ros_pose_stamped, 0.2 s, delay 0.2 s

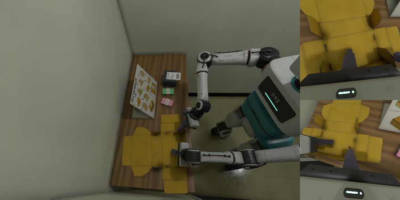R 546 -45 87, 49 13 -86, -7 -98 -19, 0. L 613 79 18, 30 -30 -90, -26 -94 23, 0. Base. Camera 686 261 1061, 2 -51 -86, -98 15 -11
right_pose: {position: {x: 0.5458, y: -0.0446, z: 0.0867}, orientation: {x: -0.964, y: 0.059, z: -0.248, w: 0.083}}
right_gripper: {position: 0.0000}
left_pose: {position: {x: 0.6129, y: 0.0786, z: 0.0182}, orientation: {x: 0.970, y: -0.108, z: 0.172, w: 0.135}}
left_gripper: {position: 0.0000}
base: {forward: 0.0000, left: 0.0000, turn_left: 0.000}

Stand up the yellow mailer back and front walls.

right_pose: {position: {x: 0.5656, y: -0.0484, z: 0.0769}, orientation: {x: -0.962, y: 0.057, z: -0.257, w: 0.080}}
left_pose: {position: {x: 0.6099, y: 0.0789, z: 0.0013}, orientation: {x: 0.972, y: -0.107, z: 0.160, w: 0.134}}
left_gripper: {position: 0.0001}
